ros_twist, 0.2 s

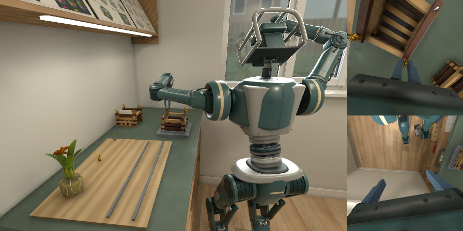R 302 -183 458, 0 0 -100, 0 100 0, 110. L 542 393 149, 1 0 -100, 4 100 0, 14. Base. Camera -757 493 550, 94 -10 -34, -12 -99 -2

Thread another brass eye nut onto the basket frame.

right_twist: {linear: {x: 0.000, y: 0.000, z: 0.000}, angular: {x: 0.00, y: 0.00, z: 0.00}}
right_gripper: {position: 0.110}
left_twist: {linear: {x: 0.000, y: 0.000, z: 0.000}, angular: {x: 0.00, y: -0.01, z: 1.96}}
left_gripper: {position: 0.027}
cmd_vel: {linear: {x: 0.000, y: 0.000}, angular: {z: 0.00}}
